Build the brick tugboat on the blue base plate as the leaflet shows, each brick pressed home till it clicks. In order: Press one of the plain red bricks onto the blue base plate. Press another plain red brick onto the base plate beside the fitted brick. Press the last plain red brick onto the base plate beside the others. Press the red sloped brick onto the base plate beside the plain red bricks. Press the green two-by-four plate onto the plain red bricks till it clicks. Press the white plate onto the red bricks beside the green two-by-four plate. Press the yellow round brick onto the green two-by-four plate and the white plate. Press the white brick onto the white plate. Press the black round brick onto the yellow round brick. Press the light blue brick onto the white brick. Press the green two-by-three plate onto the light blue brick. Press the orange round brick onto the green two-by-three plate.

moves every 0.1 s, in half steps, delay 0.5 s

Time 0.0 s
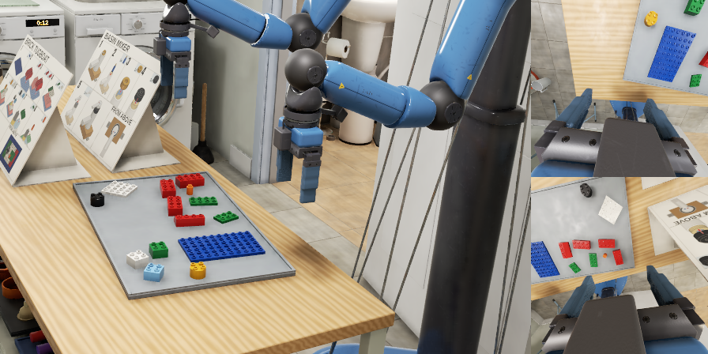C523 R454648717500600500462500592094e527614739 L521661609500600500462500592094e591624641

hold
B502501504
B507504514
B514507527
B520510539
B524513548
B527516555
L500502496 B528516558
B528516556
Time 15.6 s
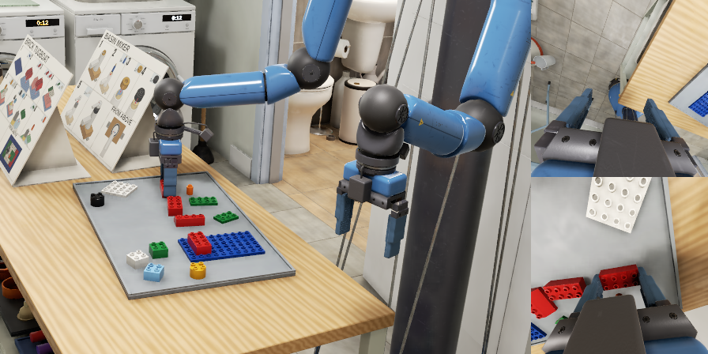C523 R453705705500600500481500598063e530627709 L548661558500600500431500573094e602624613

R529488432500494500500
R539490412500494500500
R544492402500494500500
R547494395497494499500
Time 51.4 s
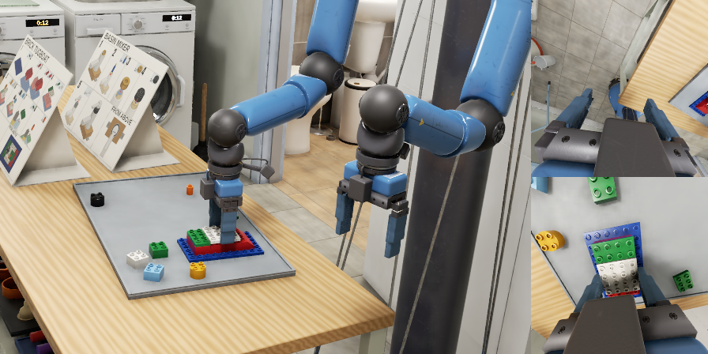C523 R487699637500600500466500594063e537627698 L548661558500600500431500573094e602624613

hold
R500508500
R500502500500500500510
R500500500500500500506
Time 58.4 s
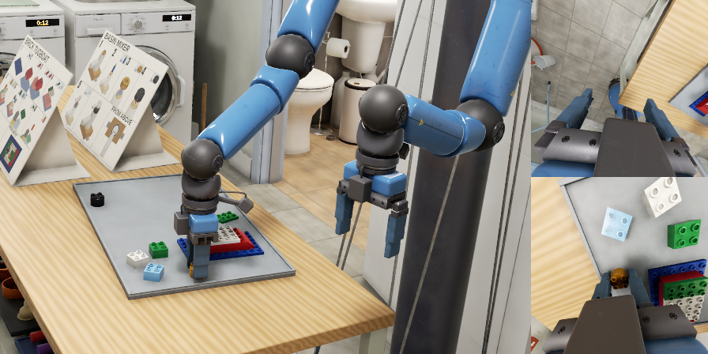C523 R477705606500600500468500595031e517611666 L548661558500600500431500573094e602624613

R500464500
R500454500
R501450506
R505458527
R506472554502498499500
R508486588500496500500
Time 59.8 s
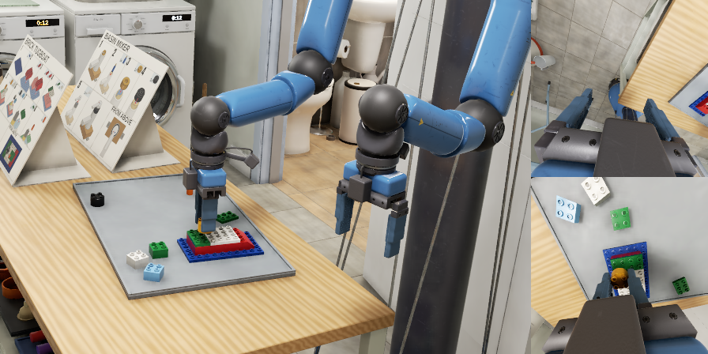C523 R479692631500600499466501594030e530624690 L548661558500600500431500573094e602624613

R501502502
hold
hold
hold
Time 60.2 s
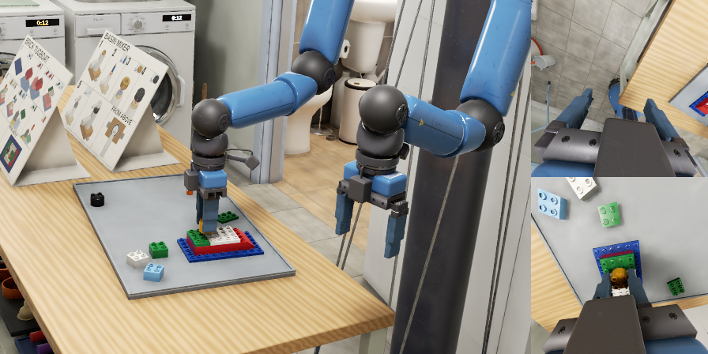C523 R479694634500600500465500594030e532625693 L548661558500600500431500573094e602624613

R500504500
R501508502
R501508502
R501508502
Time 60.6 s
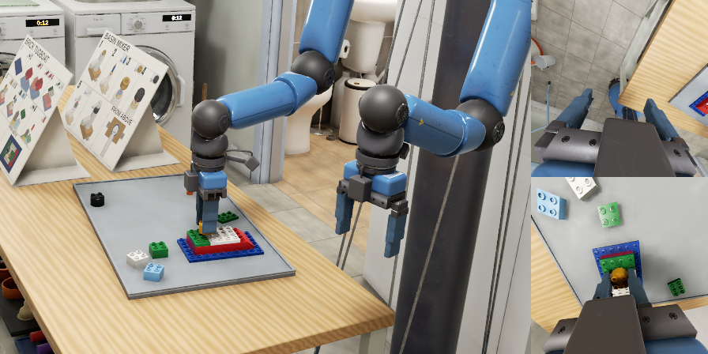C523 R479694634500600500465500594030e532625693 L548661558500600500431500573094e602624613

R500508500
R500514500
R500518500502500499500
R501520502
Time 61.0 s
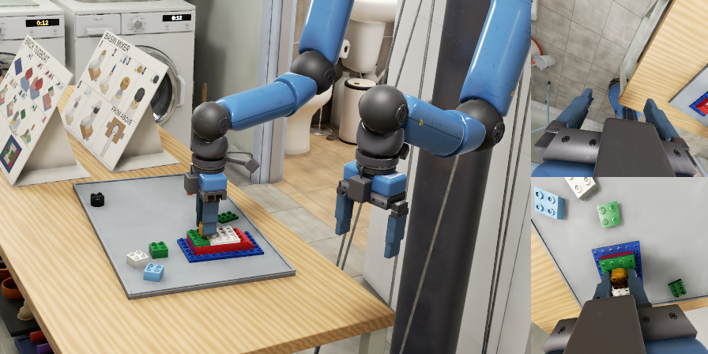C523 R479696634500600500465500594030e532625693 L548661558500600500431500573094e602624613

R501514502
hold
hold
hold
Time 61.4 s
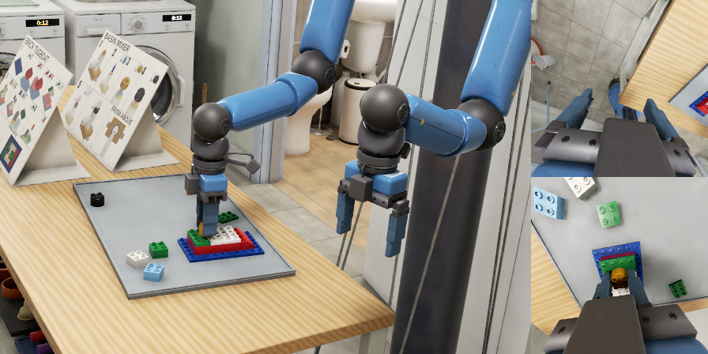C523 R479697634500600500466500594030e531625693 L548661558500600500431500573094e602624613

R501512502500498500500
R501518502
R501524502502498499500
hold
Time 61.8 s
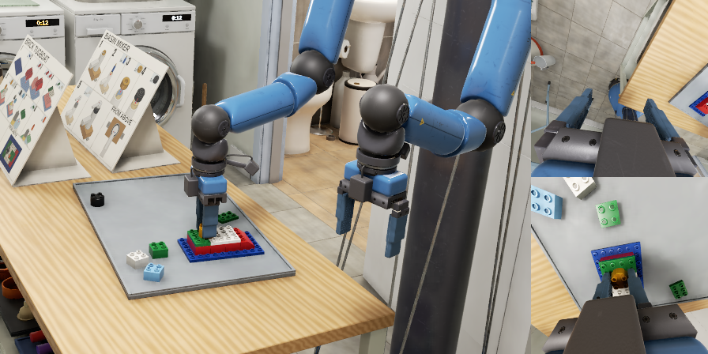C523 R479697634500600501466499594030e531625692 L548661558500600500431500573094e602624613

hold
R501524502501500497500
hold
R501522502
R501512502500500500500
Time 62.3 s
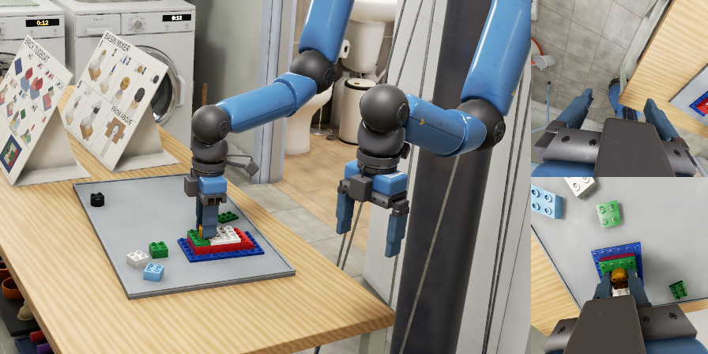C523 R479697634500600501465499594030e531625692 L548661558500600500431500573094e602624613

R501502502498500501510
R500500500
hold
hold
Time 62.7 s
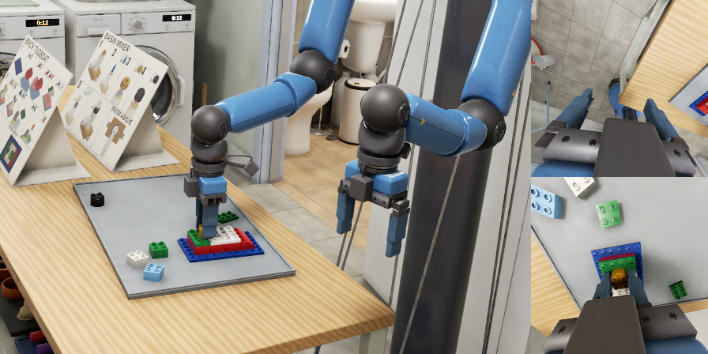C523 R479697634501600501465499594030e530625692 L549661558500600500431500573094e602624613

hold
hold
R500496500
R500478500
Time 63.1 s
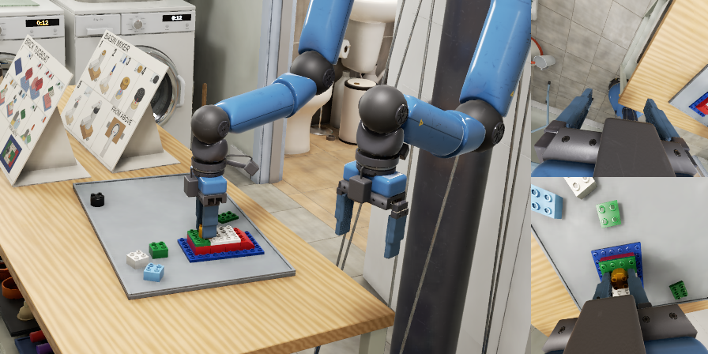C523 R479697634501600500465500594030e531625693 L548661558500600500431500573094e602624613

R497458499
R482452490500494500500
R462456476500486500500
R432462459500478500500
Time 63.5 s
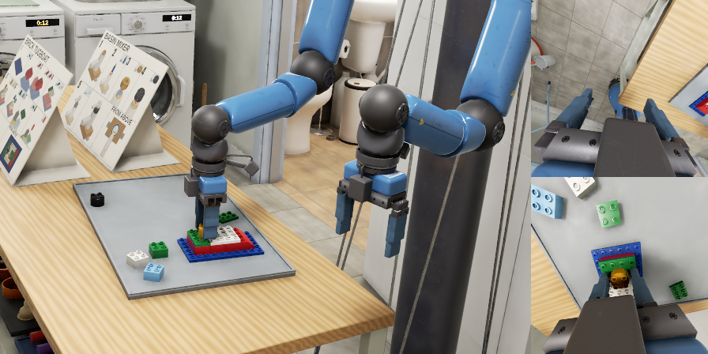C523 R479697634500600500465500594040e531625693 L548661558500600500431500573094e602624613

R406468444500472500500
R395474436500468500500
R400478441500468500500
R424482454500476500500
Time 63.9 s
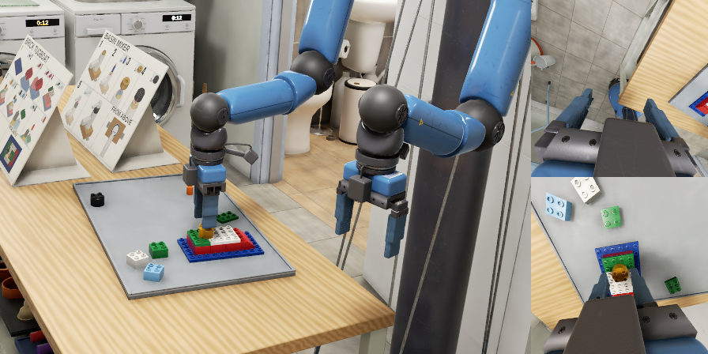C523 R476688632500600500462500592040e529624690 L548661558500600500431500573094e602624613

R450486471499484503500
R477492488499492503500
hold
hold
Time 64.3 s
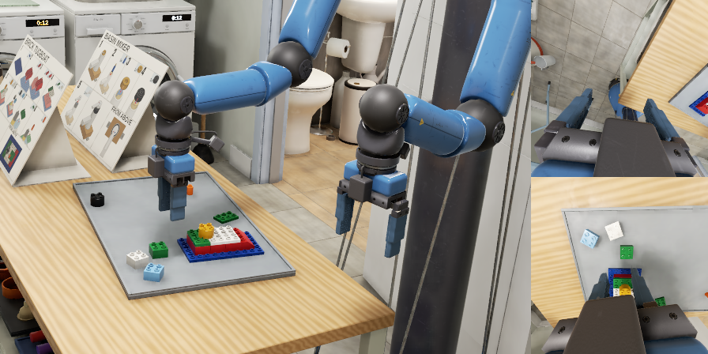C523 R459683622500600500445500584040e515616678 L548661558500600500431500573094e602624613

hold
R499500498
hold
R500504500 L500504500
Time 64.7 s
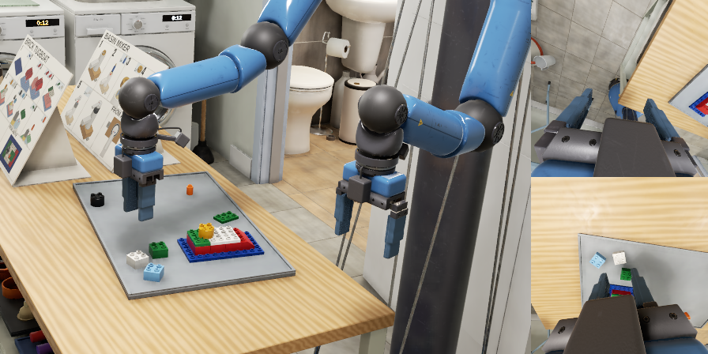C523 R447680614500600500434500575040e503606669 L548661558500600500431500573094e602624613

R503516501e500516500 L501516502e500516500
R503530501e500534500 L501532502e500534500
R500544500e499540498 L500544500e500542500
R497550499e496538498 L499548498e501542502
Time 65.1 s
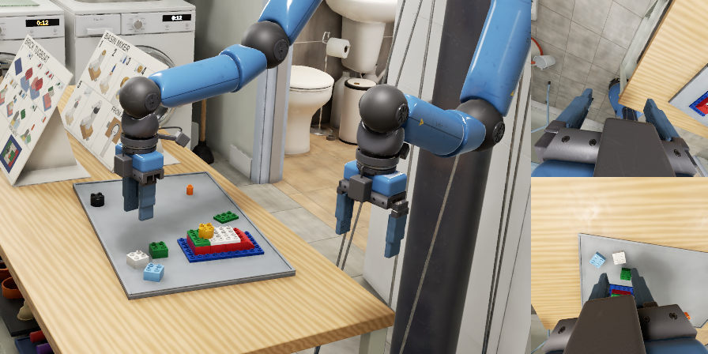C523 R447680614500600500434500575040e503606669 L548661558500600500431500573094e602624613

R500546500e497540499 L500546500e501542502
R500540500e500540500 L500542500e501540502
R501538502e500540500 L501538502e500540500
R501532502e501542502 L501532502e499540498
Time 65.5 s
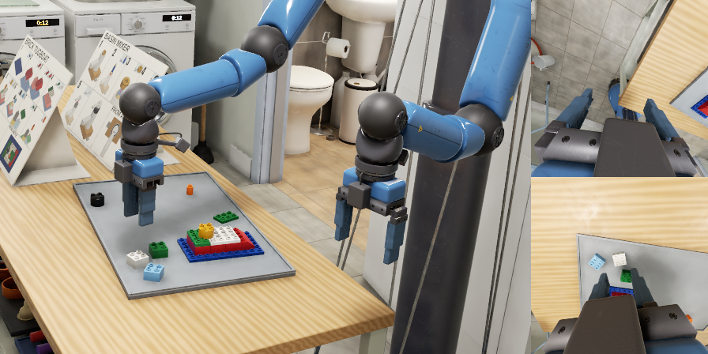C523 R447684614500600500434500575040e504609669 L548665558500600500431500573094e602628613

R501520502e502538503 L500520500e498534497
hold
hold
hold
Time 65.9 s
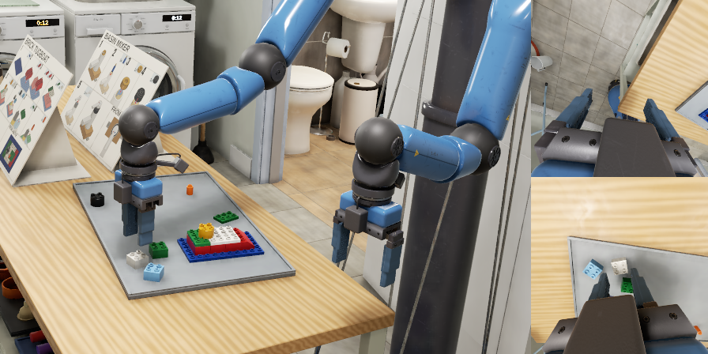C523 R447695614500600500434500575040e503620668 L548676558500600500431500573094e602639613

hold
hold
R500516500
R500532500
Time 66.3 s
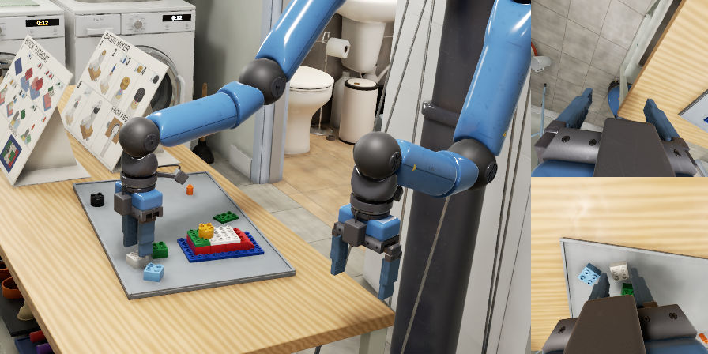C523 R447699614500600500434500575040e504625669 L548680558500600500431500573094e602643613

R500530500
R500520500
R501510502
hold
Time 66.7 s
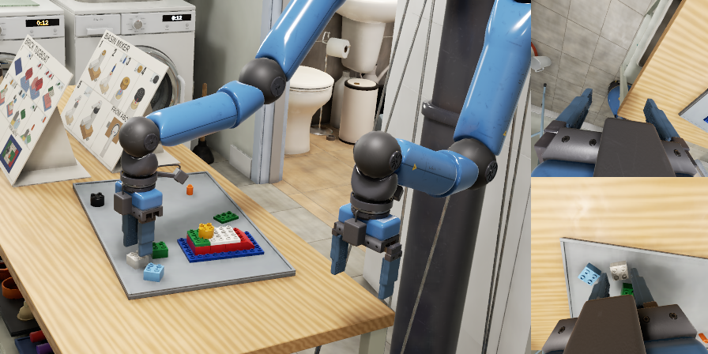C523 R447699615500600500434500575040e504625669 L548680558500600500431500573094e602643613

hold
R500498500500500500480
hold
hold
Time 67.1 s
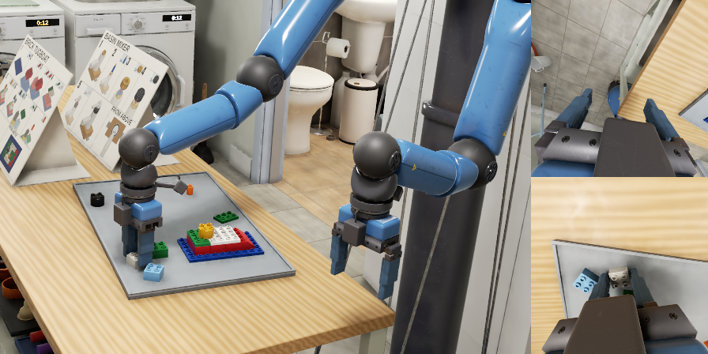C523 R447705614500600500434500575040e502623668 L548680558500600500431500573094e602643613

hold
hold
hold
hold
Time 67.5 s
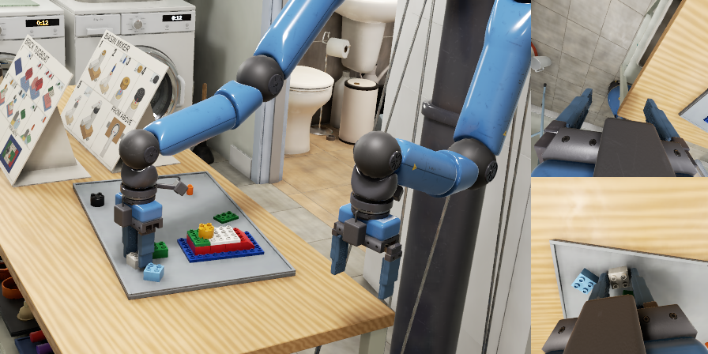C523 R447705615500600500434500575040e502623668 L548680558500600500431500573094e602643613

hold
R500470500
R503442501
R513442506500502500500
R527450514502506499500
R547454525502512499500
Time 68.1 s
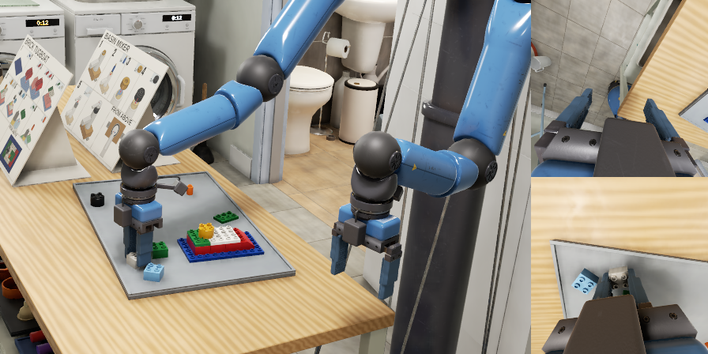C523 R447705615500600500434500575031e502623668 L548680558500600500431500573094e602643613

R565460536499516498500
R585474545499520498500
R598488552502522499500
R602496556502524499500
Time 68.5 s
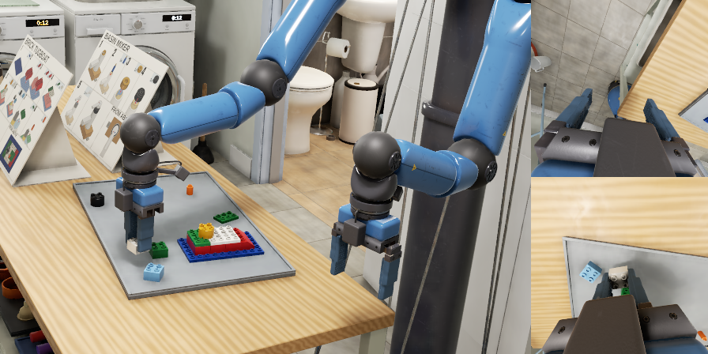C523 R448696615499600500435500576031e505627670 L548680558500600500431500573094e602643613

R600500555502524499500
R588504548502522499500
R577506540501518497500
R555506530499512498500 L500500500
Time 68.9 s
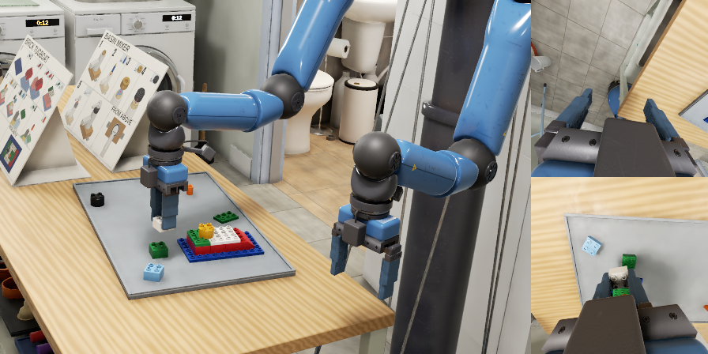C523 R464687624500600499446500584031e521639683 L548680558500600500431500573094e602643613

R534508519500508500500
R517510509
R505510501
R500508500
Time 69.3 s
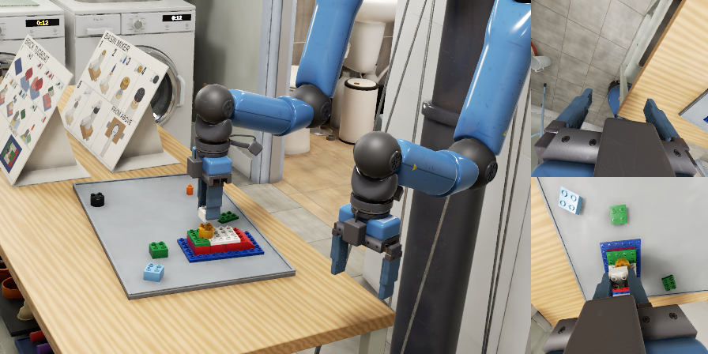C523 R482686634499600500459500591031e533645693 L548680558500600500431500573094e602643613

R499506498
hold
R500500500
hold
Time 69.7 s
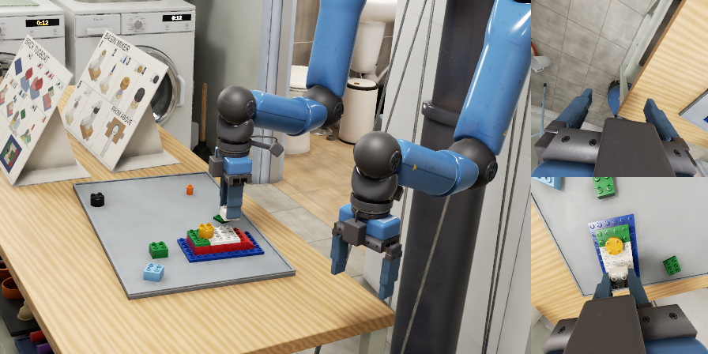C523 R491688638500600500466500594031e539646700 L548680558500600500431500573094e602643613

hold
R500516500
R500532500
R501528502
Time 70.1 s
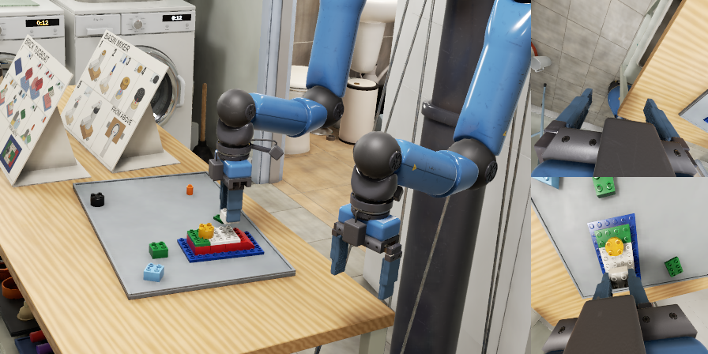C523 R491689638500600500465500594031e539646700 L548680558500600500431500573094e602643613

R501518502
R500512500
R500510500
R500508500
R501510502502500499500
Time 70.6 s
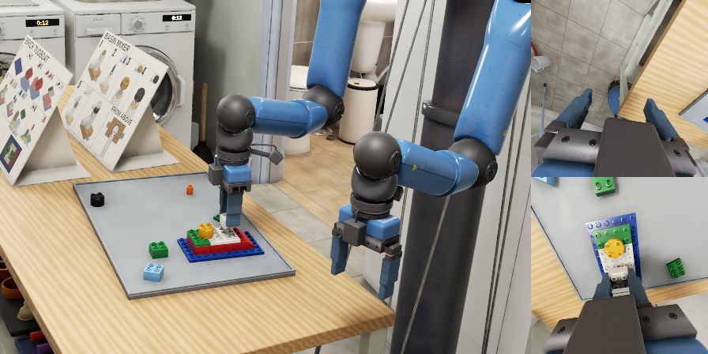C523 R491693638500600500465500594031e539647700 L548680558500600500431500573094e602643613

R501514502 L500500500
R501518502501500497500
hold
hold
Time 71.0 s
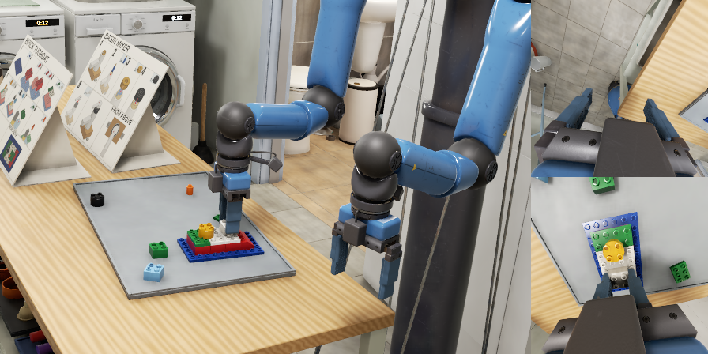C523 R491696638500600500466500594031e540647701 L548680558500600500431500573094e602643613

hold
R501506502
R501502502500500500510
R501500502
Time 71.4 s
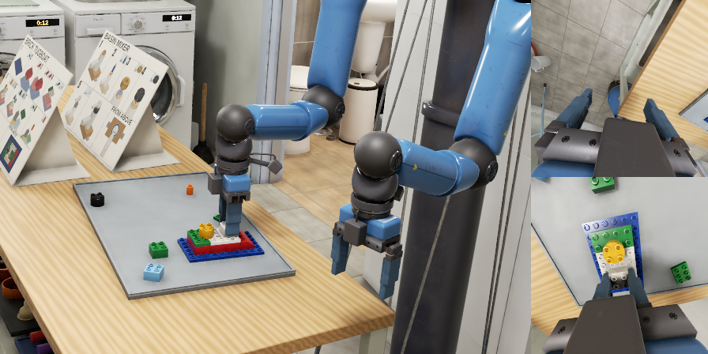C523 R491697638500600500466500594031e539646701 L548680558500600500431500573094e602643613

hold
hold
R500496500
R500476500
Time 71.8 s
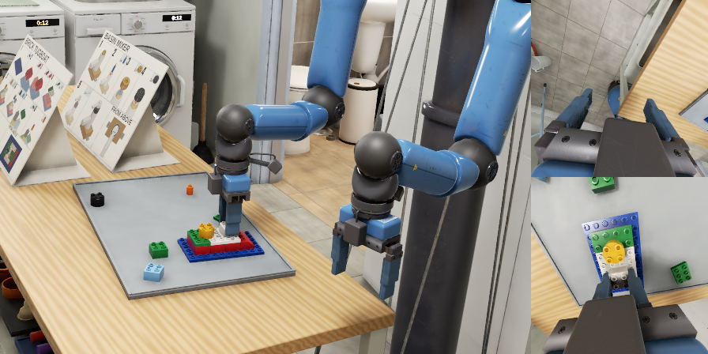C523 R491697638500600500466500594031e539647701 L548680558500600500431500573094e602643613

R498460501
R490468506
R476484514
R455492526500498500500
